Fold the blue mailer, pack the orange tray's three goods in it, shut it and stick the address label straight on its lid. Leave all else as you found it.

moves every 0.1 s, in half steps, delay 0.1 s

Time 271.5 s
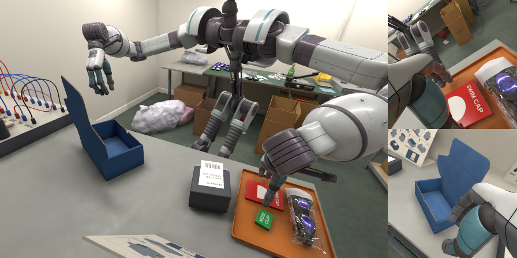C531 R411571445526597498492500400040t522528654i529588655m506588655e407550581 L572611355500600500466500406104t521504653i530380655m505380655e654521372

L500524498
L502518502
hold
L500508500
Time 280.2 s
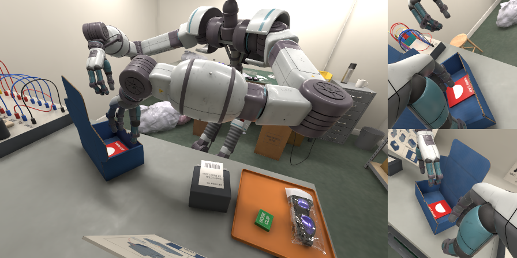C531 R411571445526597498492500400040t522528654i529588655m506588655e407550581 L452585382494600495575501434072t521489653i530396654m506396654e581538356

L622488433507498493500t500492500i500505500m500505500e614476501
L627490438506496493500t500498500i500504500m500505500e615476507
L632492443503496495500t500498500m500502500e618474514
L634496452503496496500t501500500i500502500m500501500e622470521
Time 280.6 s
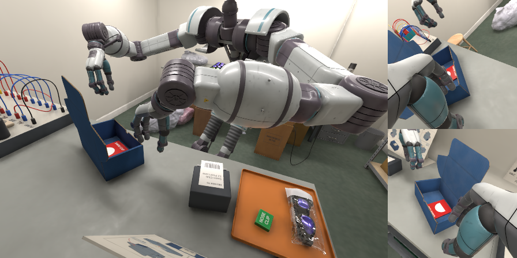C531 R411571445526597498492500400040t522528654i529588655m506588655e408550581 L482583368498600499576500436055t521481653i530405655m506405654e612532357

L637498459503496496500t501494500i500505500m500502500e625464528
L638498463501496496500t500498500i500501500m500501500
L638500465500496498500t500499500i500499500
L640500465500496498500m500499500
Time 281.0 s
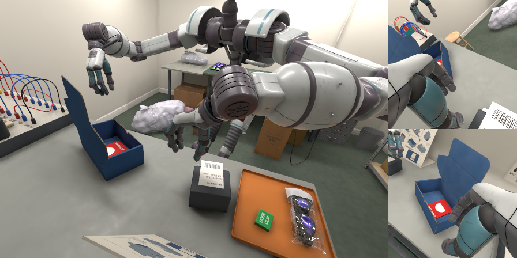C531 R411571445526597498492500400040t522528654i529588655m506588655e407550581 L507582361499600499578500438050t522477653i530407655m506406654e633526362

L640500463500496498500
L638500463500496498500
L630508455500494498500
L618516444500494498500
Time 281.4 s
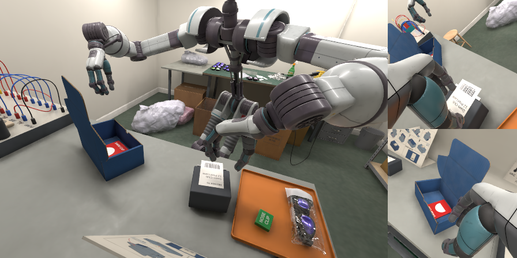C531 R411571446526597498492500400040t522528654i529588655m506588655e407550581 L540583352499600499581500441053t522478653i530405655m506405654e660512376

L600528431500494498500
L583538421
L567550424500496498500
L554558436500496498500
